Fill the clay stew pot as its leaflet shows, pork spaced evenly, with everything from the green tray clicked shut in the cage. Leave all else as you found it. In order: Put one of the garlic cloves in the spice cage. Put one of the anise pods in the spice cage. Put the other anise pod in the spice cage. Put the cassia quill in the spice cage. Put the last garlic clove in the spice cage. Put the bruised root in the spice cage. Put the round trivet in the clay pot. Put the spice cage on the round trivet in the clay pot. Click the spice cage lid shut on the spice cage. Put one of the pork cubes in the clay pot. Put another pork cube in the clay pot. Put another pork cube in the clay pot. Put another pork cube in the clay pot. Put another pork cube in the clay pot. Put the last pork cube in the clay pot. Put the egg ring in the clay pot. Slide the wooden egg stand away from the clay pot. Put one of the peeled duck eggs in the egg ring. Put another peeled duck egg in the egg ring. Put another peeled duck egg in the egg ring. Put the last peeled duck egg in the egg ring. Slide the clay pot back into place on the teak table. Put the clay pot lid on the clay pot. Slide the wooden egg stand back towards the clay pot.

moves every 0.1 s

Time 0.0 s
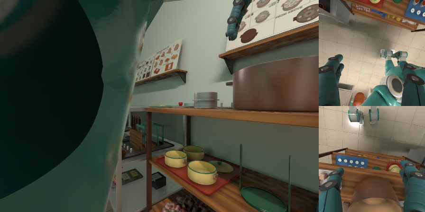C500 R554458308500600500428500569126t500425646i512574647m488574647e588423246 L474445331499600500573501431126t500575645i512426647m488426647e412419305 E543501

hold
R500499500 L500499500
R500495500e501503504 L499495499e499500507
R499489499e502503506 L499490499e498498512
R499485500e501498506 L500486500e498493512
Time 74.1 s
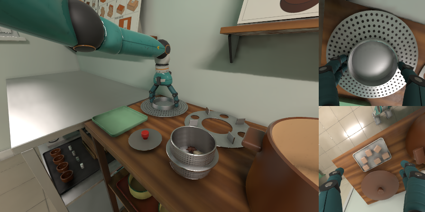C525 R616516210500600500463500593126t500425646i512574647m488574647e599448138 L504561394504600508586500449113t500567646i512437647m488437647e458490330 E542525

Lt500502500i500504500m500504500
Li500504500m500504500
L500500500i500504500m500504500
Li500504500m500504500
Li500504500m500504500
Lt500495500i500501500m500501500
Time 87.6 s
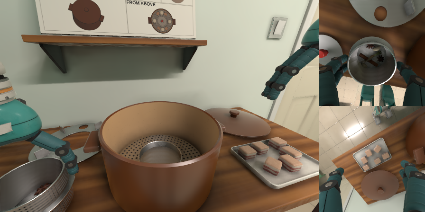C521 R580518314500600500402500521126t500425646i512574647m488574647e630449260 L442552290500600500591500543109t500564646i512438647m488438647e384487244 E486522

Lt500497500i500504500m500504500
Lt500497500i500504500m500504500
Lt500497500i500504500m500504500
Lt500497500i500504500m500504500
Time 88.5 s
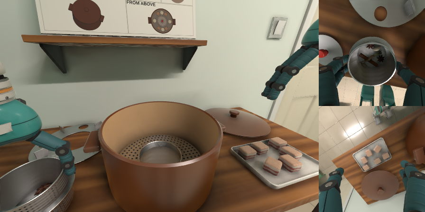C521 R580518314500600500402500521126t500425646i512574647m488574647e630449260 L442552290500600500590500543098t500559646i512444647m488444647e384487244 E486522

Lt500485501i500512501m500512501
hold
hold
L500488500
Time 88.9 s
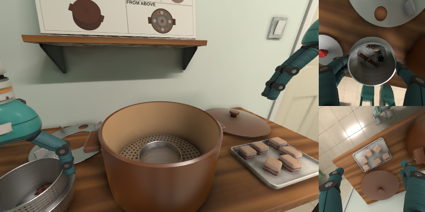C521 R580518314500600500402500521126t500425646i512574647m488574647e630449260 L442552290500600500590500543097t500559646i512444647m488444647e384487244 E486522

L501474500
L502458500
L505448500
L510442502
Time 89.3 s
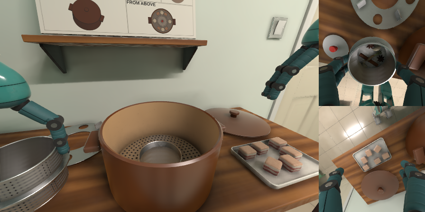C521 R580518314500600500402500521126t500425646i512574647m488574647e630449260 L443536291500600501590500543097t500559646i512444647m488444647e383479245 E486522

L517443505
L528451509
L538461513e530475530
L547473518e538475533
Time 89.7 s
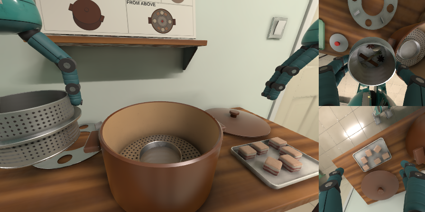C521 R580518314500600500402500521126t500425646i512574647m488574647e630449261 L454515294500600500590500543097t500559646i512444647m488444647e392468255 E486522

L553484523e546482534
L556496525
L556503527
L554506526
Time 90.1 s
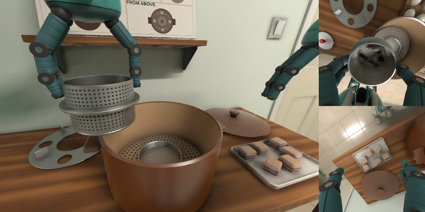C521 R580518314500600500402500521126t500425646i512574647m488574647e630449260 L478511305500600500590500543097t500559646i512444647m488444647e414464269 E486522

L550507524
L542507520
L532508515
L521510510
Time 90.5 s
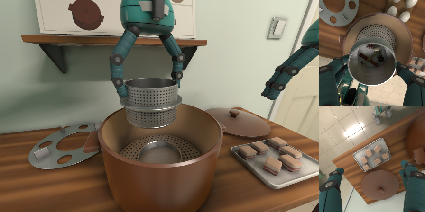C521 R580518314500600500402500521126t500425646i512574647m488574647e630449260 L496515313500600500590500543097t500559646i512444647m488444647e433464275 E486522

L512513507
L505523504
L501534501
L500540500
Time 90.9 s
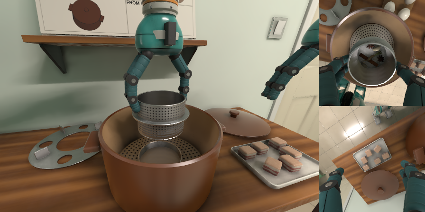C521 R580518314500600500402500521126t500425646i512574647m488574647e630449260 L499525315500600500590500543097t500559646i512444647m488444647e437469275 E486522

L500538500
L500530500
L499521500
L499510500
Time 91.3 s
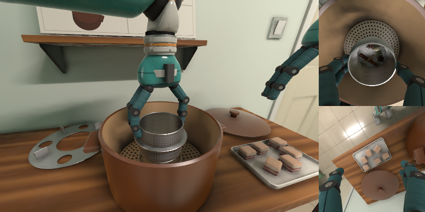C521 R580518314500600500402500521126t500425646i512574647m488574647e630449260 L499538315500600501590500543097t500559646i512444647m488444647e437476275 E486522

L500503500
hold
hold
hold
L499501501
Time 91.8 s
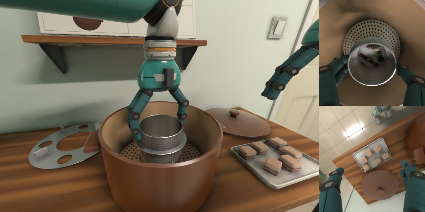C521 R580518314500600500402500521126t500425646i512574647m488574647e630449260 L499539315500600501590500543097t500559646i512444647m488444647e437477275 E486522

L499503502
L499505501
L500505500
L500505500
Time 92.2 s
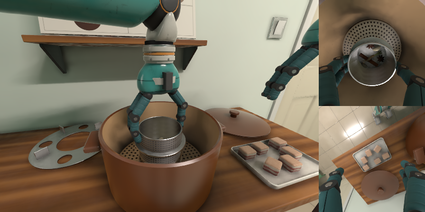C521 R580518314500600500402500521126t500425646i512574647m488574647e630449260 L499541316500600501590500543097t500559646i512444647m488444647e437478275 E486522

L500505500
L500506500
L500506500
L500505500
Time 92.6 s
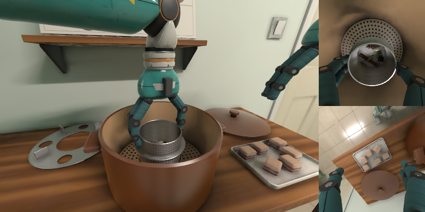C521 R580518314500600500402500521126t500425646i512574647m488574647e630449260 L499544316500600501590500543097t500559646i512444647m488444647e437479275 E486522

L500505500
L500505500
L500505500
L500505500
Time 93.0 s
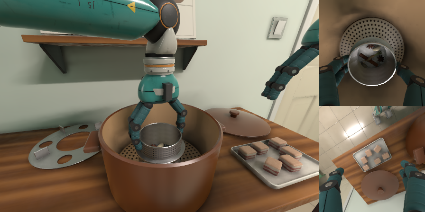C521 R580518314500600500402500521126t500425646i512574647m488574647e630449260 L499546316500600501590500543097t500559646i512444647m488444647e437481275 E486522

L500505500
L500505500
L500505500
L500505500
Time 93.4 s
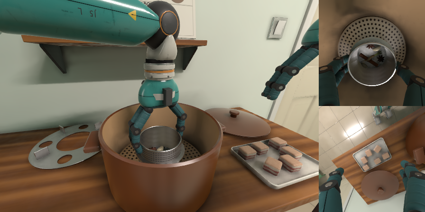C521 R580518314500600500402500521126t500425646i512574647m488574647e630449260 L499548316500600501591500543097t500559646i512444647m488444647e437482274 E486522

L500506500
L500499500
hold
hold
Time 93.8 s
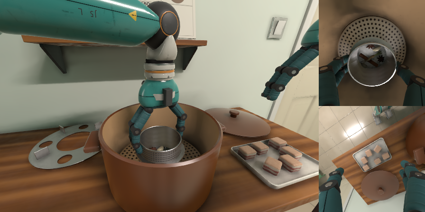C521 R580518314500600500402500521126t500425646i512574647m488574647e630449261 L499548316500600500590500543097t500559646i512444647m488444647e438482274 E486522

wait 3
L500500500t500491501i500507500m500507500
Lt500498500i500501500m500501500
L500500500t500501500i500499500m500499500
Lt500503500i500498500m500498500
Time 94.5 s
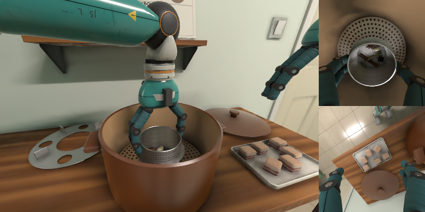C521 R580518314500600500402500521126t500425646i512574647m488574647e630449260 L499548316500600501590500543100t500560645i512443647m488443647e437482274 E486522

Lt500503500i500497500m500497500
Lt500506500i500494500m500494500
Li500493500m500494500
hold
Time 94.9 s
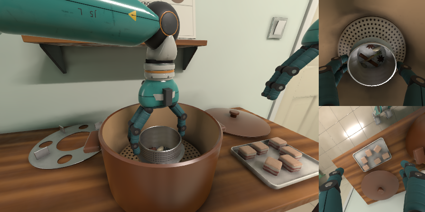C521 R580518314500600500402500521126t500425646i512574647m488574647e630449260 L499548316500600501590500543112t500566645i512437647m488437647e437482274 E486522

Lm500498500
hold
Lm500499500
hold
L500495500t500491500i500506500m500506500
L499481500t500487500i500511500m500511500
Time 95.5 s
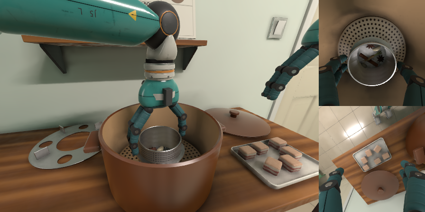C521 R580518314500600500402500521126t500425646i512574647m488574647e630449260 L499547316500600501591500543111t500565646i512436647m488436647e437481274 E486522

L496468498500499500500i500511500m500511500
L487460493499498500500t500499501i500511500m500511500
L475460488499497500500t500509500i500511500m500511500
L461466482500496500500i500511500m500511500
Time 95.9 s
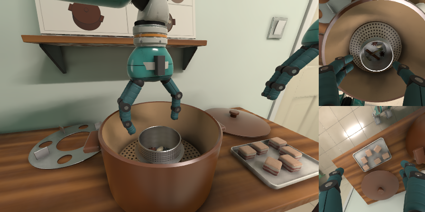C521 R580518314500600500402500521126t500425646i512574647m488574647e630449260 L494532313500600500589500545092t500559646i512451647m488451647e430473274 E486522

L451475477500496500500i500511500m500511500
L446484474499496500500i500512500m500512500
L444492473499495500500i500512500m500512500
L443500474499495500500t500498500i500507500m500507500
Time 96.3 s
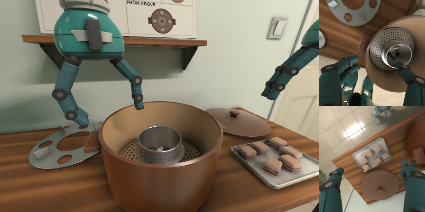C521 R580518314500600500402500521126t500425646i512574647m488574647e630449260 L471524303500600501586499551083t500565645i512465647m488464647e407469266 E486522

L443508475499495500500t500482500i500504499m500504499
L445515476499495501500t500490500i500502500m500502500
L446521477499495501500t500486500i500504500m500504500
L447524478499495500500t500485500m500504500
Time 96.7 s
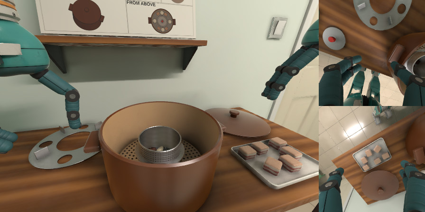C521 R580518314500600500402500521126t500425646i512574647m488574647e630449260 L447530292500600500582500557065t500552646i512469647m488469647e386471249 E486522

L447526479499496500500t500486500
L447526479500496500500t500489500
L448524479500496500500t500488500
L450521480500497500500t500488498i500510498m500510498
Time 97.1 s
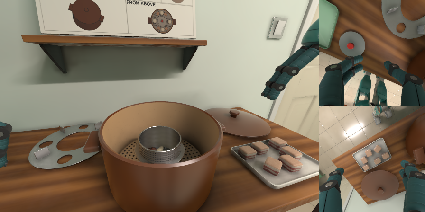C521 R580518314500600500402500521126t500425646i512574647m488574647e630449260 L424540283501600500578499562046t500535646i512472647m488472647e373473229 E486522

L455517483500497501500t500498500i500501500m500501500
L466512488t500498500i500498500m500498500
L479508493
L490504497
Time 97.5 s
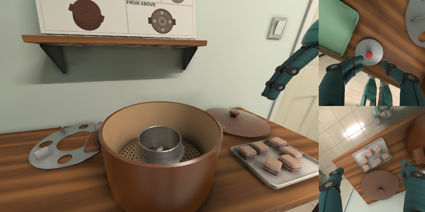C521 R580518314500600500402500521126t500425646i512574647m488574647e630449260 L409546277500600500577500564039t500530645i512473646m488473646e368471217 E486522

hold
hold
L499511498500499500500
L498523496
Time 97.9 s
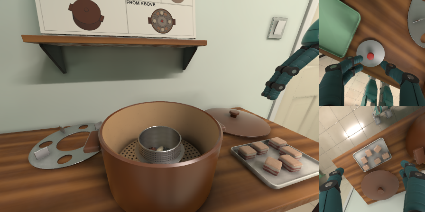C521 R580518314500600500402500521126t500425646i512574647m488574647e630449260 L408548277500600500576500565040t500529645i512472646m488472646e368472217 E486522

L498528496
L500527499e501510503
L501523500
L500516501500500500500
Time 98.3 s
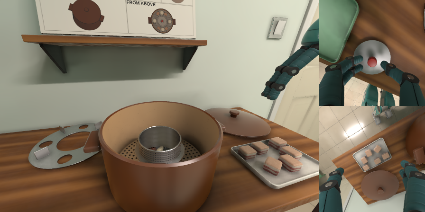C521 R580518314500600500402500521126t500425646i512574647m488574647e630449261 L408559276500600500576500565040t500529645i512472646m488472646e368477218 E486522

L500508500
hold
L500500500
Lt500496500i500504500m500503500
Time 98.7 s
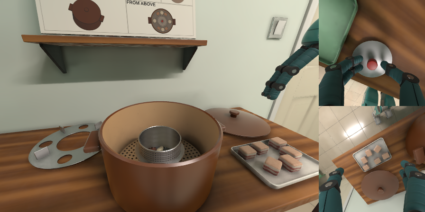C521 R580518314500600500402500521126t500425646i512574647m488574647e630449260 L408561276500600500576500565039t500529645i512472646m488472646e369478218 E486522

Lt500495500m500504500
Lt500495500i500504500
Lt500495500i500504500m500504500
Lt500495500i500504500m500504500
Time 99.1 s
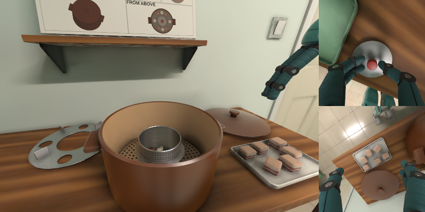C521 R580518314500600500402500521126t500425646i512574647m488574647e630449260 L408561276500600500576500565028t500522645i512477646m488477646e369478218 E486522

Lt500495500i500504500m500504500
Lt500495500i500504500m500504500
Lt500495500i500504500m500504500
Lt500495500i500504500m500504500
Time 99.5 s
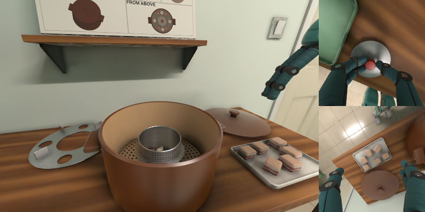C521 R580518314500600500402500521126t500425646i512574647m488574647e630449260 L408561276500600500576500565018t500517646i512482646m488481646e369478218 E486522

Lt500495500i500504500m500504500
Lt500500499i500504500m500499500
Lt500494498i500503499m500503499
Lt500484493i500510496m500512496
Lt500475488i500517493m500518493
Lt500481491i500514495m500515495
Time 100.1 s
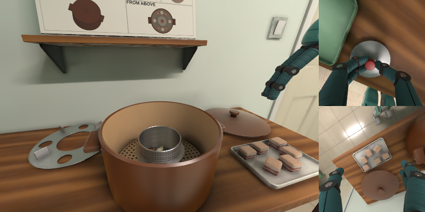C521 R580518314500600500402500521126t500425646i512574647m488574647e630449260 L408561276500600500576500565013t500514645i512484646m488482646e369478218 E486522

Lt500481491i500515494m500516494
hold
Lm500517494
Lt500480490i500516494
L500499500t500479489m500518493
L501492500i500517493
L504484502t500478489
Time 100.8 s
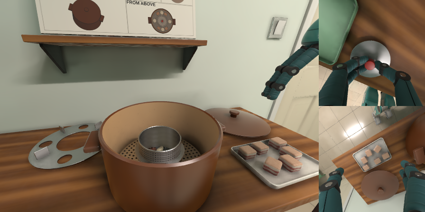C521 R580518314500600500402500521126t500425646i512574647m488574647e630449260 L408560276500600500576500565013t500513645i512484646m488483646e368477218 E486522

L516476507i500518493m500519493
L530471512t500478488m500519492
L543467518t500476488i500519492m500520492
L549464521t500475486i500520491m500521491
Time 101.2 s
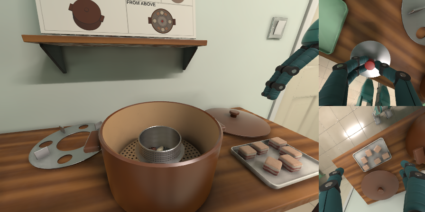C521 R580518314500600500402500521126t500425646i512574647m488574647e630449261 L420548281500600500576500565013t500513645i512484646m488483646e371476226 E486522

L551463522
L552463522e527491546
L552463521
L552462521
